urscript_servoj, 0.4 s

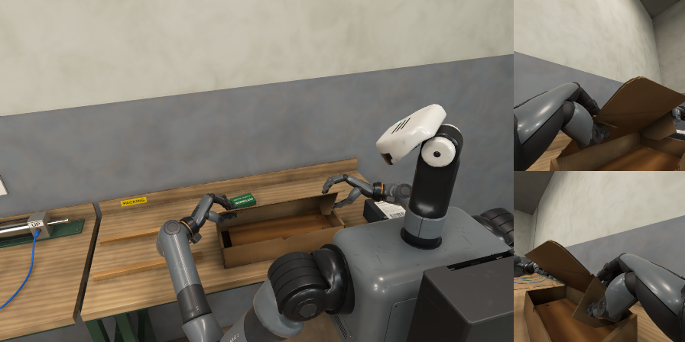R joints 6 35 -11 125 86 -38 -4, 528 -55 1016, 11 85 -51, 71 29 65, 37, tips 17 17 124, 26 71 125, 6 71 124, -15 73 121. L joints 3 32 23 107 115 -65 -25, 540 269 1037, 20 -90 -40, -68 16 -71, 3, tips 16 -25 123, 23 -44 122, 6 -45 122, -12 -46 120. Torso joints 630. Base. Camera -367 383 1688, 85 -19 -50, -24 -97 -5
servoj([0.1099, 0.6174, -0.1877, 2.1854, 1.5091, -0.6644, -0.0743]) # right
rq_move(156) # right
set_thumb([0.017, 0.017, 0.124]) # right
set_index([0.026, 0.071, 0.125]) # right
set_middle([0.006, 0.071, 0.124]) # right
set_ring([-0.015, 0.073, 0.121]) # right
servoj([0.0553, 0.5546, 0.4090, 1.8693, 2.0133, -1.1404, -0.4306]) # left
rq_move(247) # left
set_thumb([0.016, -0.025, 0.123]) # left
set_index([0.023, -0.044, 0.122]) # left
set_middle([0.006, -0.045, 0.122]) # left
set_ring([-0.012, -0.046, 0.120]) # left
set_torso([0.630])
set_base([0.000, 0.000, 0.0000])

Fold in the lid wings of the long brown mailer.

servoj([0.1118, 0.6164, -0.1915, 2.1851, 1.5031, -0.6620, -0.0703]) # right
rq_move(160) # right
set_thumb([0.017, 0.019, 0.124]) # right
set_index([0.026, 0.069, 0.125]) # right
set_middle([0.006, 0.070, 0.125]) # right
set_ring([-0.015, 0.074, 0.121]) # right
servoj([0.0563, 0.5496, 0.4137, 1.8716, 2.0150, -1.1411, -0.4382]) # left
rq_move(255) # left
set_thumb([0.018, -0.057, 0.111]) # left
set_index([0.022, -0.030, 0.115]) # left
set_middle([0.006, -0.033, 0.114]) # left
set_ring([-0.012, -0.042, 0.118]) # left
set_base([0.000, 0.000, 0.0006])
